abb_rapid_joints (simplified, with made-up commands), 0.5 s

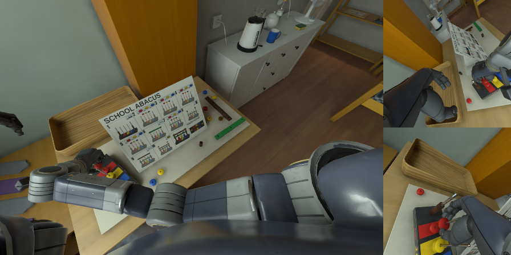R joints -77 60 14 33 -47 -79 71, 352 334 118, 0 0 -100, 100 3 0, 22, tips 14 28 124, 24 65 125, 7 65 125, -10 43 56, -22 42 51. L joints 92 84 -63 81 112 -96 -54, 383 462 345, 0 0 -100, -65 76 0, 46, tips 15 -16 124, 24 -77 125, 7 -77 125, -10 -40 66, -22 -39 60. Torso joints 622. Base. Head -11 57. Camera 100 -10 689, 53 -11 -84, -20 -98 0
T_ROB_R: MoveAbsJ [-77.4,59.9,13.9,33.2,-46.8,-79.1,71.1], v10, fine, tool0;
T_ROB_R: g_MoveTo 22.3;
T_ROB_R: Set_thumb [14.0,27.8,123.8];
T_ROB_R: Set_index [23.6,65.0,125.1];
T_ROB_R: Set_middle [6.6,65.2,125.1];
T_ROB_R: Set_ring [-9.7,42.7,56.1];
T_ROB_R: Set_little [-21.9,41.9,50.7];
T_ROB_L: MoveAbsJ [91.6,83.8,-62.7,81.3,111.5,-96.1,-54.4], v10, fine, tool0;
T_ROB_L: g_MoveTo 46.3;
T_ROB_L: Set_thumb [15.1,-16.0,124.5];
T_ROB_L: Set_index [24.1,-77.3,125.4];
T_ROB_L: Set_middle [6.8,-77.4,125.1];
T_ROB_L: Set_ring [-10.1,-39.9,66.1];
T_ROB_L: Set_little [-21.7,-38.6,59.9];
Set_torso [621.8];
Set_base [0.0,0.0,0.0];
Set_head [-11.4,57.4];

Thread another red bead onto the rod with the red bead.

T_ROB_R: MoveAbsJ [-77.0,59.0,13.4,30.2,-47.0,-76.1,73.8], v50, fine, tool0;
T_ROB_R: g_MoveTo 7.5;
T_ROB_R: Set_thumb [15.1,43.8,119.1];
T_ROB_R: Set_index [23.1,57.4,123.1];
T_ROB_R: Set_middle [5.9,59.1,122.9];
T_ROB_R: Set_ring [-9.9,42.1,55.9];
T_ROB_R: Set_little [-21.6,41.9,50.6];
T_ROB_L: Set_thumb [15.2,-15.3,124.5];
T_ROB_L: Set_index [24.1,-77.4,125.3];
T_ROB_L: Set_middle [6.8,-77.5,125.1];
T_ROB_L: Set_ring [-10.2,-39.9,66.0];
T_ROB_L: Set_little [-21.4,-38.6,60.0];
Set_head [-11.6,57.4];
